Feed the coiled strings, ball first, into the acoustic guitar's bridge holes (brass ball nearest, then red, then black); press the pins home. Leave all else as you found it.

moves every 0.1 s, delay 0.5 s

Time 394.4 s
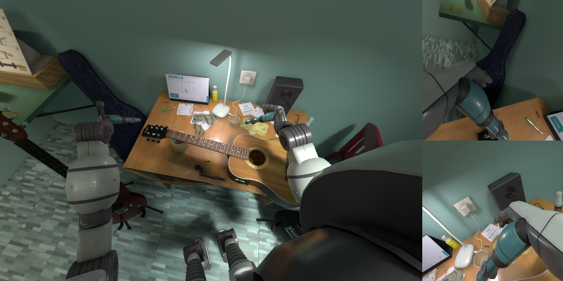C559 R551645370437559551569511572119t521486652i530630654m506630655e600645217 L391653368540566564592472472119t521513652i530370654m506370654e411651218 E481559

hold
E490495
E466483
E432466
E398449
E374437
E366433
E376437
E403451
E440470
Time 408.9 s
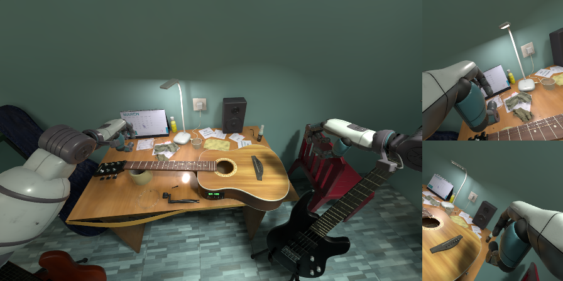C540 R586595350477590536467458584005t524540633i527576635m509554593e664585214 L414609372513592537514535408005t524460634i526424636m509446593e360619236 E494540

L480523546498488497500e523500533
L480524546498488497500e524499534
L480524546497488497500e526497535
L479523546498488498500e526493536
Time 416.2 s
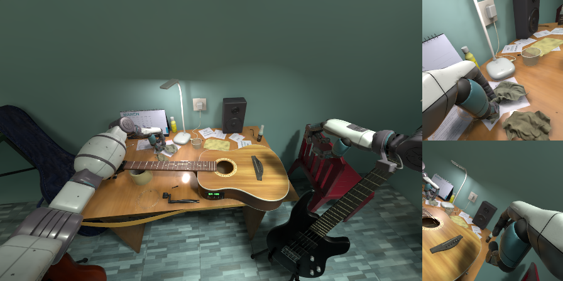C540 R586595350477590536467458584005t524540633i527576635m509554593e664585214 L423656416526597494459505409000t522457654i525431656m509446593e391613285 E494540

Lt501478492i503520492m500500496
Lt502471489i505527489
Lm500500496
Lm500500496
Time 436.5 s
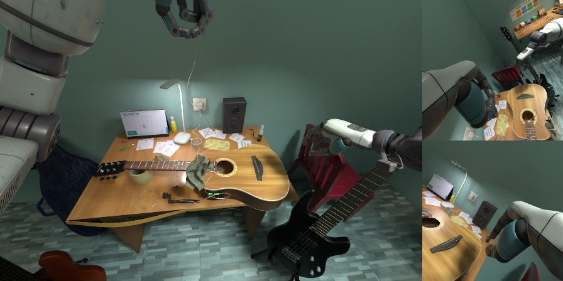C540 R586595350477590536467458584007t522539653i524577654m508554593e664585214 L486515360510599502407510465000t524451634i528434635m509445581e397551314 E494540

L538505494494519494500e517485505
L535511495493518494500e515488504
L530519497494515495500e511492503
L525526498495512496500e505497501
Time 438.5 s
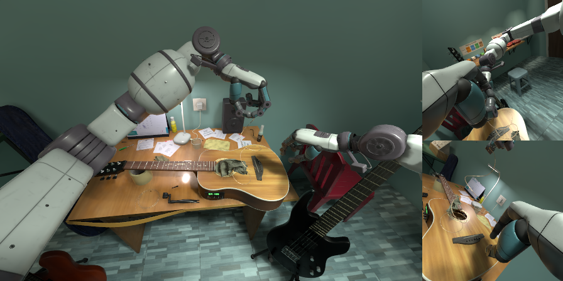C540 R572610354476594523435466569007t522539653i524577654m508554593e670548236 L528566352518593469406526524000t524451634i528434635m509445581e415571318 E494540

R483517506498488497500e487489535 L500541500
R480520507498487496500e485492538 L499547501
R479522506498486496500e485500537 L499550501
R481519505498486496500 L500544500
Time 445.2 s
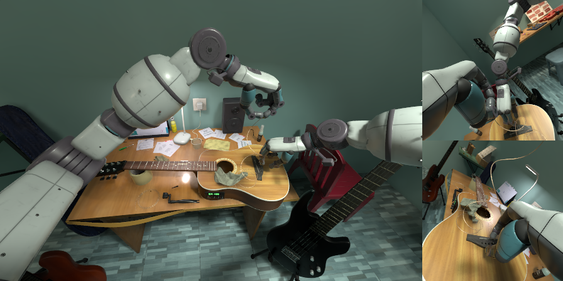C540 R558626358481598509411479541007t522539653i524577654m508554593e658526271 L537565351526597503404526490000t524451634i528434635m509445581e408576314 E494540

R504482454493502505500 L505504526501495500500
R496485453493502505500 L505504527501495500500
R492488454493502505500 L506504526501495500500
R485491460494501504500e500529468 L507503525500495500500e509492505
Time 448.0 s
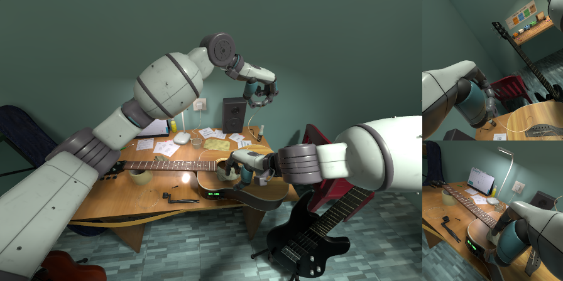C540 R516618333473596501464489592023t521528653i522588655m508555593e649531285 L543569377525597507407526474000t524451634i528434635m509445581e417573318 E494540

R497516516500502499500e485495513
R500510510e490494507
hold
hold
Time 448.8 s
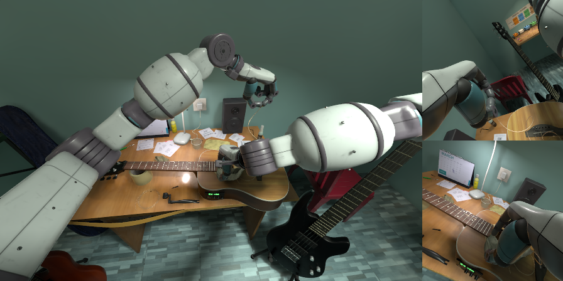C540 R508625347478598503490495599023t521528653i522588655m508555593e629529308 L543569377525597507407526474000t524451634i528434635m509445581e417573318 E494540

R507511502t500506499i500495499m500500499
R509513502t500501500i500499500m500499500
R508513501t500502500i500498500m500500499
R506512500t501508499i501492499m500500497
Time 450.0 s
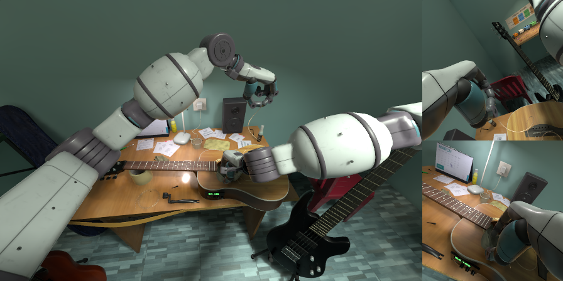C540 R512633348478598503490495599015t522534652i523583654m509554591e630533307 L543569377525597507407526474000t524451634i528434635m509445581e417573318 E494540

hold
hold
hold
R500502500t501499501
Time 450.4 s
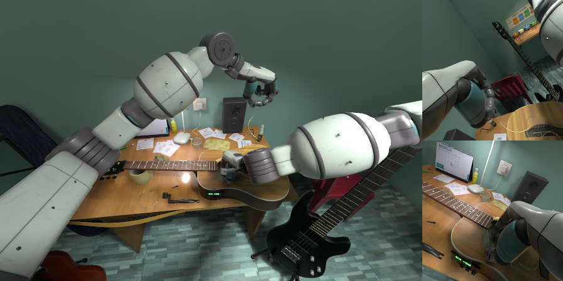C540 R512634348479598503490494599019t521531653i522586655m509554593e629532308 L543569377525597507407526474000t524451634i528434635m509445581e417572318 E494540

R500503500
Rt501500501
hold
hold
Rt500499500
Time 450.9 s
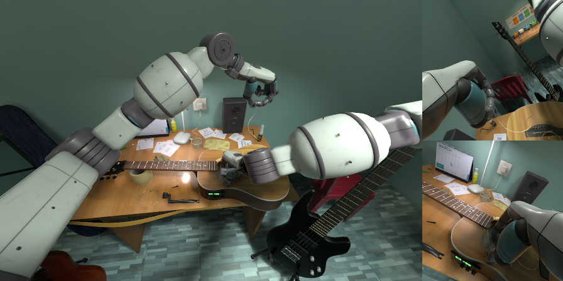C540 R512634348479598503490494599020t521530653i523586655m509554593e629532308 L543569377525597507407526474000t524451634i528434635m509445581e418573318 E494540

hold
hold
Rt500503500i500498500
Rt500505500i500495500
hold
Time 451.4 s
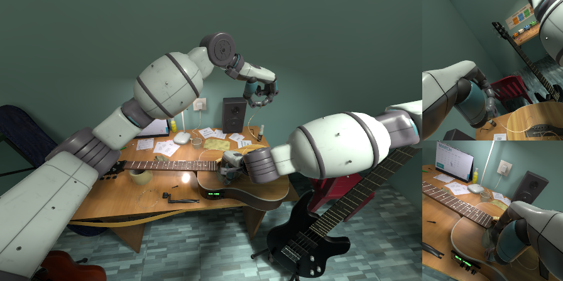C540 R512634348479598503490495599020t521530654i523586655m509554593e629532308 L543569377525597507407526474000t524451634i528434635m509445581e417573318 E494540

Rt500506500i500495500
Rt500506500i500495500
Rt500506499i501495500
Rt500507499i501495500
Rt500507499i501495500
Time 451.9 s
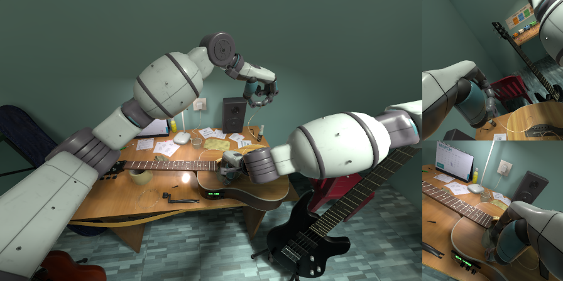C540 R512634348479598503490495599018t521531654i523585655m509554593e629532308 L543569377525597507407526474000t524451634i528434635m509445581e418573318 E494540

R500503501i501495500
Ri500495500
Rt499505500i500495500
Ri500495500
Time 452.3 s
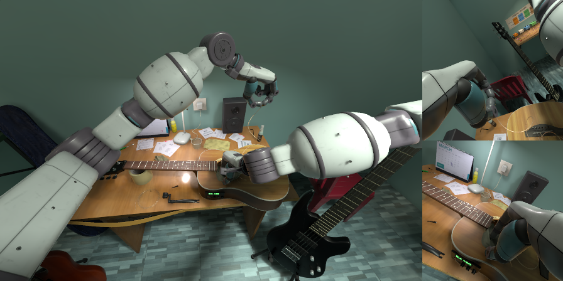C540 R512634348479598503490495599012t521534654i523579655m509554593e629532308 L543569377525597507407526474000t524451634i528434635m509445581e417573318 E494540

Rt500505500i501494500
Rt500507500i501494500
Rt500507499i501494499
Rt500507499i501494498
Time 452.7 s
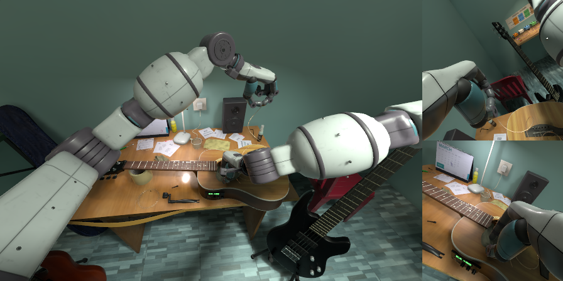C540 R512634348479598503490495599004t522539653i524573655m509554593e629532308 L543569377525597507407526474000t524451634i528434635m509445581e417573318 E494540

Rt499508499
Rt500510497i501492497m500500499
Rt501520493i503483493m500500496
Rt503530488i505474488
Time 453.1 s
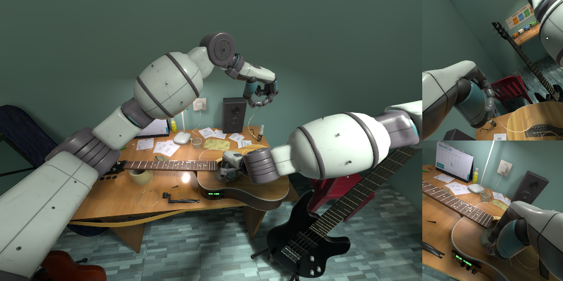C540 R512634348479598503490495599000t522542654i525567656m509554593e629532308 L543569377525597507407526474000t524451634i528434635m509445581e418573318 E494540

Rt503531488i505474488m500500496
Rm500500496
Rm500500496
Rm500500496
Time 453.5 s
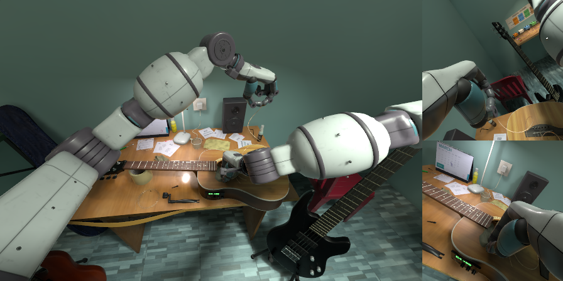C540 R512634348479598503490495599000t522544655i525562654m509554593e629532308 L543569377525597507407526474000t524451634i528434635m509445581e418573318 E494540

Rm500500496
Rm500500496
R499498501m500500496
R497492501
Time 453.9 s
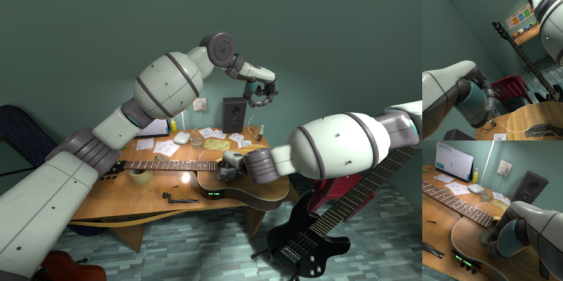C540 R512634348479598503490495599000t522544654i526561654m509554588e629532308 L543569377525597507407526474000t524451634i528434635m509445581e418573318 E494540

R495487501t503530489i505475488m500501497
R494485500t502523492i503482492
R496488499t502520494i503486494m500501498
Rt502517495i502488495m500501499
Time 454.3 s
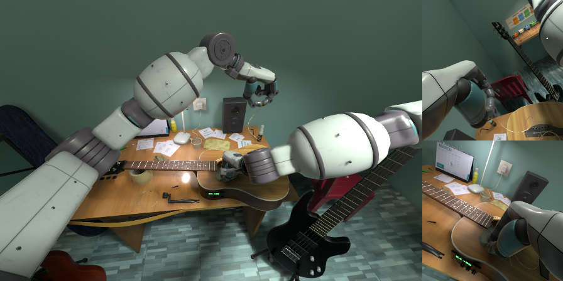C540 R512634348479598503490495599000t522544654i526561654m509554583e629532308 L543569377525597507407526474000t524451634i528434635m509445581e418573318 E494540

hold
hold
Rt502515495
Ri501487495m500500501
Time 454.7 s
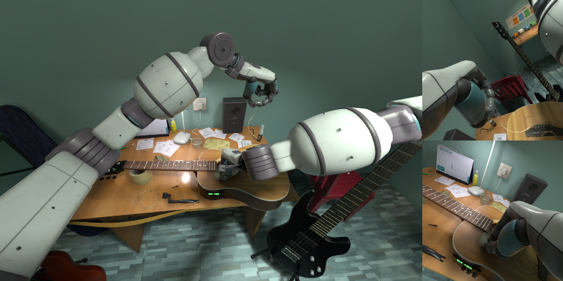C540 R510630348478598503490494599000t521544654i526561654m509555579e628529308 L543569377525597507407526474000t524451634i528434635m509445581e418572318 E494540

hold
R497499500 L501489500500500499500
R493497501 L502474500501499498500
R489496502 L503462500501499497500
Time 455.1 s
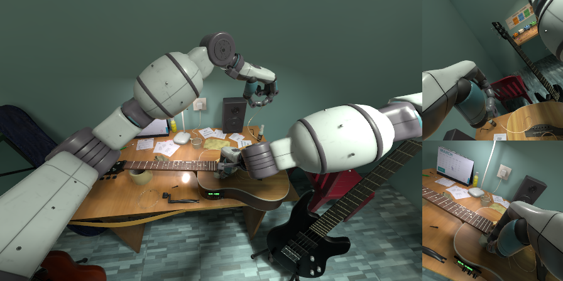C540 R510628348479598503490494599000t520546654i527562654m509556578e628528308 L543569377525597507407526474000t524451634i528434635m509445581e417573318 E494540

R488495501 L503460499501499497500
R488496501 L504459499501499497500
R489495501 L504460499501499497500
R489496501 L504460500501499496500e504479504
R489496501 L503461500501499496500
R488496501 L503460499501499496500
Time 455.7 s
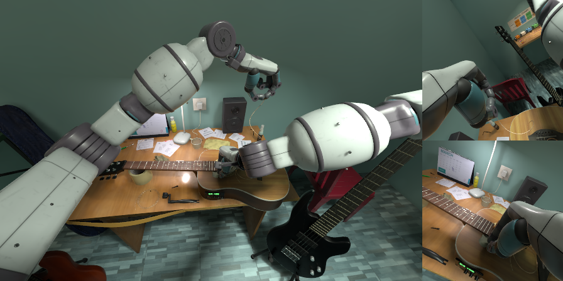C540 R508627348479598503490495599000t520545654i526562654m509556579e626527309 L543562377527596508408528473000t524451634i528434635m509445581e418569319 E494540

R489496501 L503461499501499497500
R489495502 L504459500502499497500
R489495502 L504460500502499497500
R489496501 L503460499501499496500
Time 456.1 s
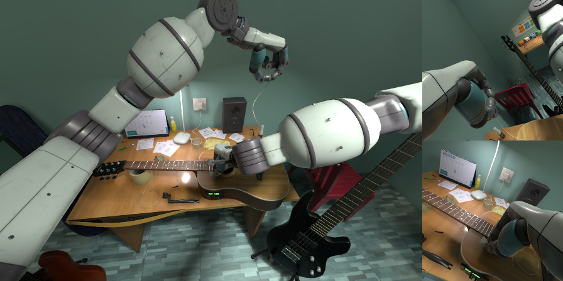C540 R503626349479598503490494599000t520545654i526562654m509556579e622526313 L545544377531595510410533472000t524451634i528434635m509445581e421561321 E494540

R488496501 L503461499501498496500
R489496501 L503460500501498497500e506476502
R489495501 L504460499501499497500e507473502
R489495501 L504460499501499497500
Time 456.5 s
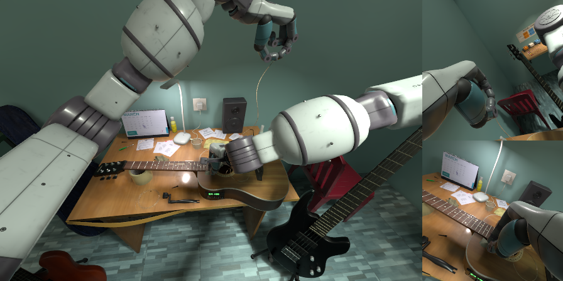C540 R498624349479598503490494599000t520546654i526562654m509556579e618525315 L547528377535593512412537471000t524451634i528434635m509445581e424553323 E494540

R489495501 L504460499502499496500
R489496501 L503460500502499496500
R489496502 L503461500501499496500
R491497502 L503461500501499497500
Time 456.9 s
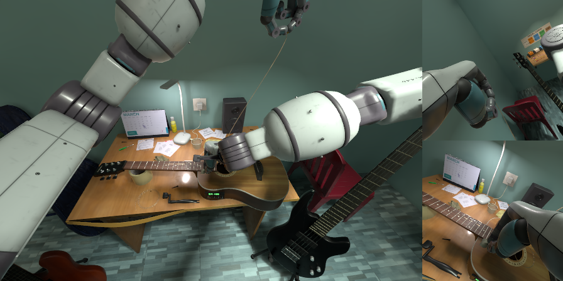C540 R494622350479598503490494599000t520546654i526562654m509556579e613524318 L548512377539591514414542470000t524451634i528434635m509445581e427545324 E494540

L503461500501499497500
L503471499501499498500
L502487499
Lt501498499i500502499
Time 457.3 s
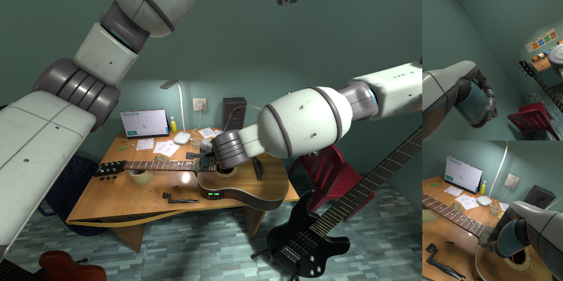C540 R489620350479598503490494599000t520546654i526562654m509556579e609522320 L550496377543589516417546470000t524451633i528435635m509445581e430535324 E494540

R500500500 Lm500500502
Li500501499m500500503
Lt500499498
Lm500500502
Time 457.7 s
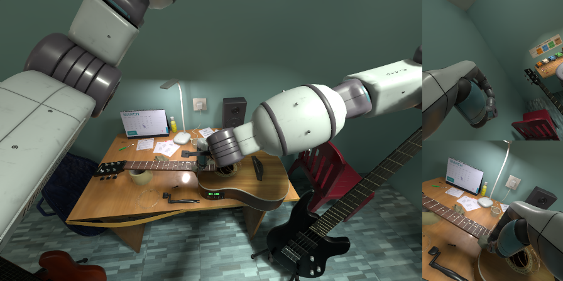C540 R487620351479598503490494599000t519546654i526562654m509556579e607522321 L551482377546587517419549470000t524451633i528435635m509445581e434526324 E494540

Lt500499499
hold
Lm500500501
hold
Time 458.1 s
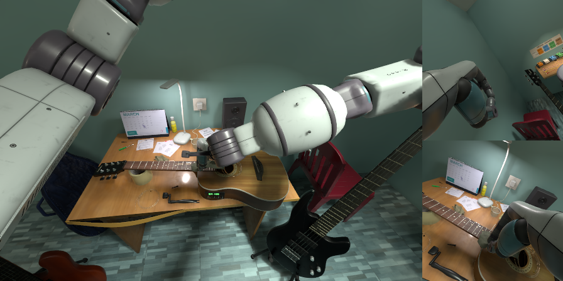C540 R487620351479598503490494599000t519546654i526562654m509556579e607522321 L551480377546587517419550469000t524451633i528435635m509445583e434526324 E494540

hold
hold
hold
hold
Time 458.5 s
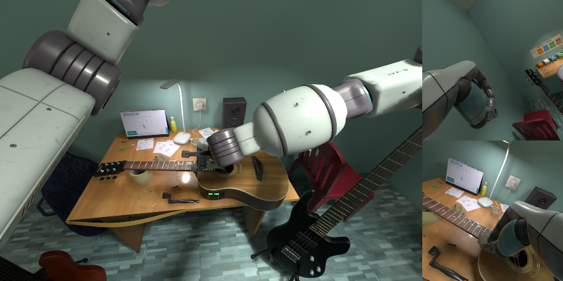C540 R487620351479598503490494599000t519546654i526562654m509556579e607522321 L551480377546587518419550469000t524451633i528434635m509445584e434526324 E494540

hold
hold
hold
hold
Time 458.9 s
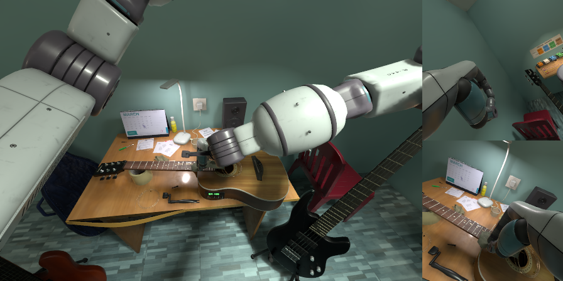C540 R487620351479598503490494599000t519546654i526562654m509556579e607522321 L551480377547587518419550469000t524451633i528434635m509445585e434526324 E494540

hold
hold
hold
hold
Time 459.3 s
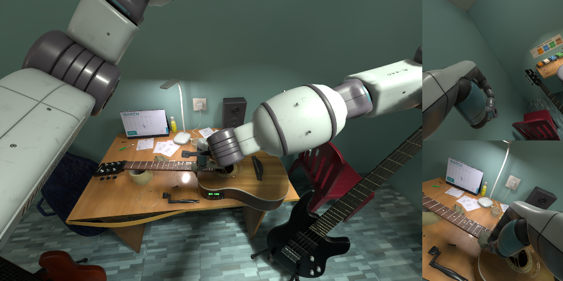C540 R487620351479598503490494599000t519546654i526562654m509556579e607522321 L551480377546587518419550469000t524451633i528434635m509445585e434526324 E494540

hold
hold
hold
hold
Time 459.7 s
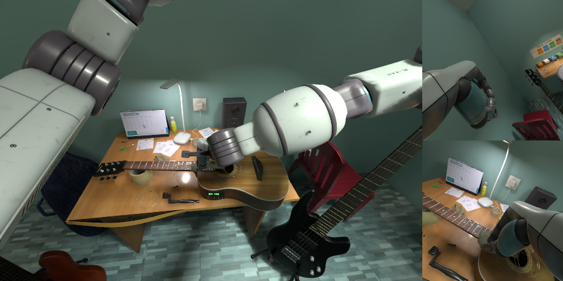C540 R487620351479598503490494599000t519546654i526562654m509556579e607522321 L551480377546587518419550469000t524451633i528434635m509445585e434526324 E494540

hold
hold
R504507498
R508513496
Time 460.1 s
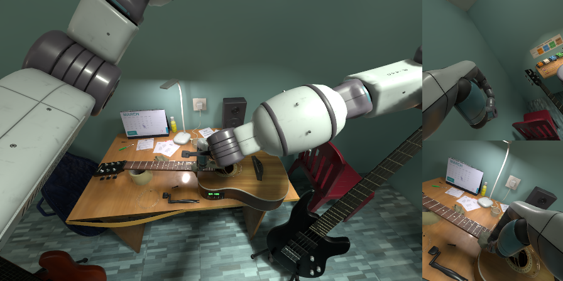C540 R487620351479598503490494599000t519546654i526562654m509556579e607522321 L551480377546587518419550469000t524451633i528434635m509445585e434526324 E494540

R511517495t503516495i502486494
R511516495t503515496i501487495e509514497
R509517496e508515498 Le497498499
R507517497
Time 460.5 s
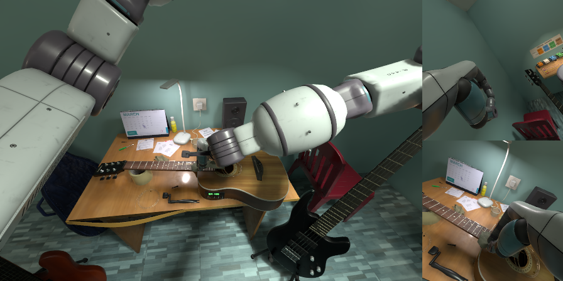C540 R487620351479598503490494599000t519546654i526562654m509556579e607522321 L551480377546587518419550469000t524451633i528434635m509445585e434526324 E494540

R503515499 L500498500
R501516498
R500509500
hold
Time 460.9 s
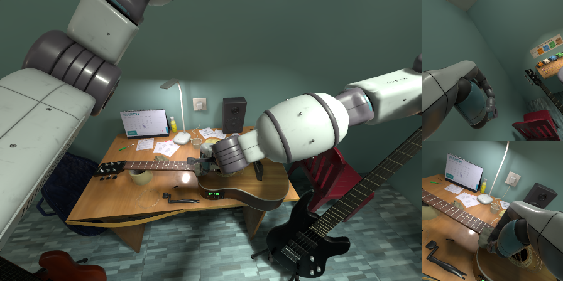C540 R491625349479598503490494599000t519546654i526562654m509556579e610525320 L551480377547587518419550469000t524451633i528434635m509445585e434526324 E494540

R500500500
hold
hold
hold
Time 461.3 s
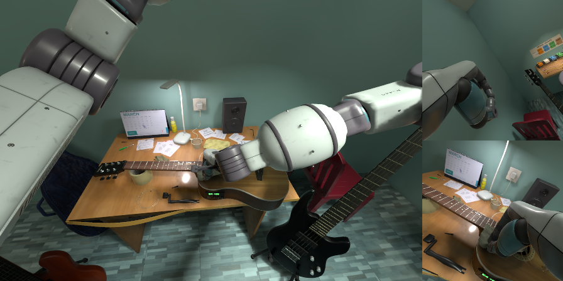C540 R492632348479598503490494599000t519546654i525561654m509556579e611531320 L552480377546587518419550469000t524451633i528434635m509445585e434525324 E494540

hold
hold
Ri502488495
Rt504508497i501496498m500499504
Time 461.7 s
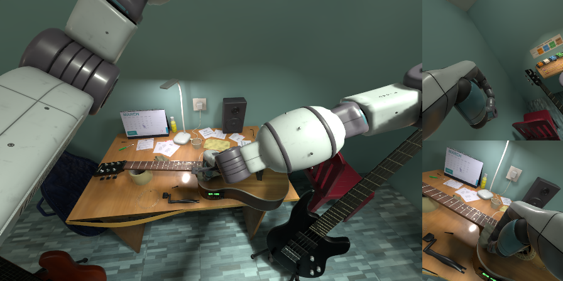C540 R493633348479598503490494599000t519546654i525561654m509556579e611531320 L552480377546587518419550469000t524451633i528434635m509445585e434525324 E494540

Rt503497499i499510501m500500507
Rt503489499i498519501m500498510
Rt503488500i497519500m500500508
Ri498513500m500500507
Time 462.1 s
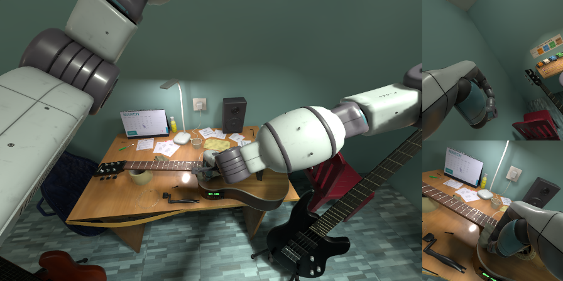C540 R493633348479598503490494599000t519546654i525561654m509556579e611531320 L552480377546587518419550469000t524451633i528434635m509445585e434525323 E494540

Rt500496500i499504499m500499504
Rm500500502
Ri500499500m500500501
hold
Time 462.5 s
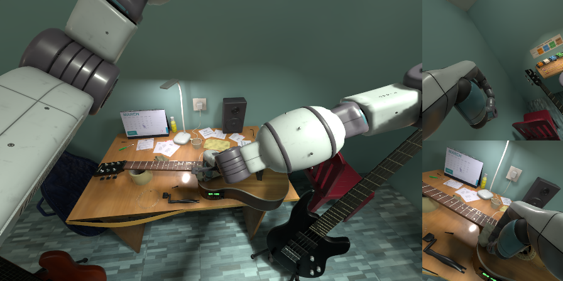C540 R493633348479598503490494599000t520545653i525566655m509555584e611531320 L552480377546587518419550469000t524451633i528434635m509445585e434525324 E494540

hold
hold
R503486500
R507473500
R512466498501498500500
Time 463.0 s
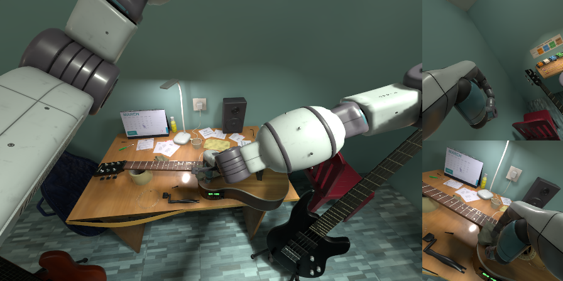C540 R493633348479598503490494599013t522535653i523581654m509555592e611531320 L552480377546587518419550469000t524451633i528434635m509445585e434525324 E494540

R517471494501494500500
R524475491503488499500
R529478489504484499500
R532480488505481499500
R533480487505481499500 Lt501497500i500502500
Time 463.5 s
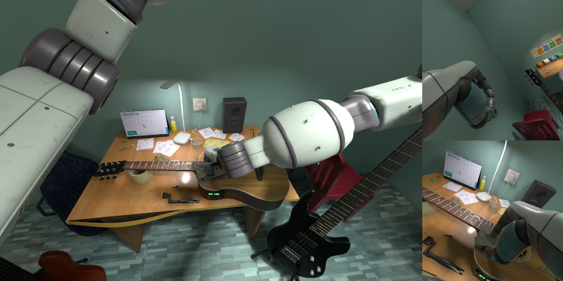C540 R494628348478598504490494599013t522534653i523581655m509555593e613528319 L552480377547587517419550469000t524451633i528434635m509445585e434525323 E494540

R534481487505481499500
R534481488504481499500 Lt501498499
R533482490503480499500e535488450 Li500501499
R533483493502481500500e530489452
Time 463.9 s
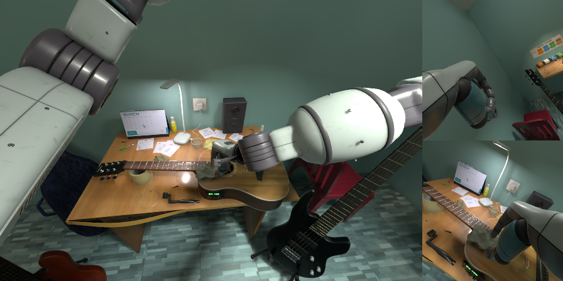C540 R502617345479598504476490597013t522534653i523581655m509555593e626520308 L551480377547587518419550469000t524451633i528434635m509445585e434525323 E494540

R530486497501483500500e521490461
R526488500500485500500e515486469
R523490501499486500500e508485477
R521491502499488500500e506487481
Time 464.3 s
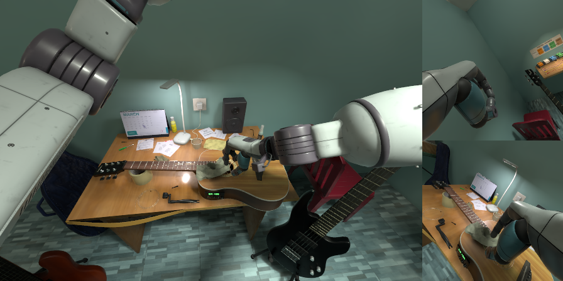C540 R517608339479598506448484584013t522534653i523581655m509555593e643516289 L552480377547587518419550469000t524451633i528434636m509445585e434525324 E494540

R520491502500489500500e507499483
R520492501500489499500e512516483
R517494500499491499500e513522485
R509496500499495500500e508517492
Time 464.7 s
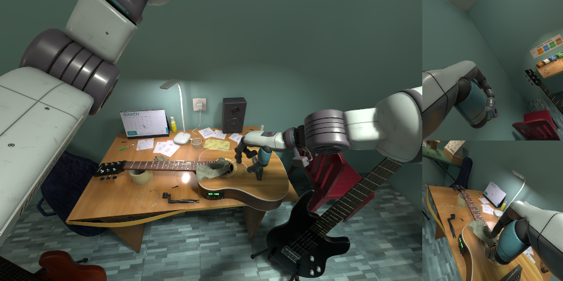C540 R528603337478597503430482569013t522534653i523581655m509555593e653512273 L552480377547587518419550469000t524451633i528434635m509445585e434525324 E494540

Re503507498
hold
hold
Lt500499499
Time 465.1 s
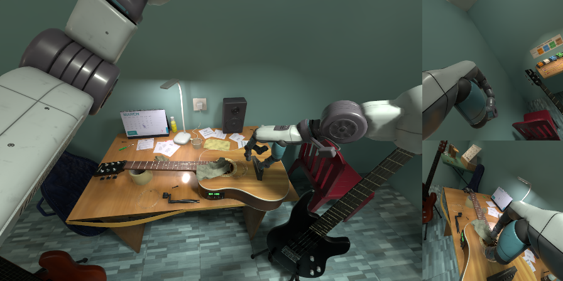C540 R536599338478598500420482557013t522534653i523581655m509555593e658512265 L551480377547587518419550469000t524451633i528434635m509445585e434525324 E494540

R501500500
hold
R502500500
R503500501
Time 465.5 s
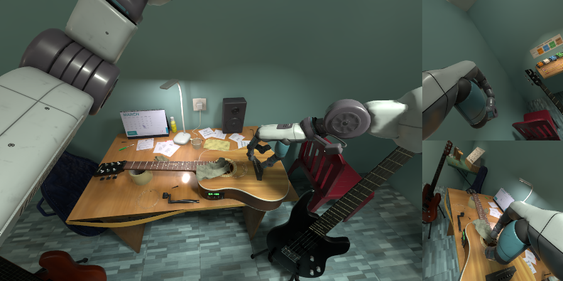C540 R537599338478597499419482555013t522534653i523581655m509555593e660517263 L552480377546587518419550469000t524451633i528434635m509445585e434525324 E494540

R506500502500501499500
R509500502e502499494
R512499502501501499500
R514499503501502498500
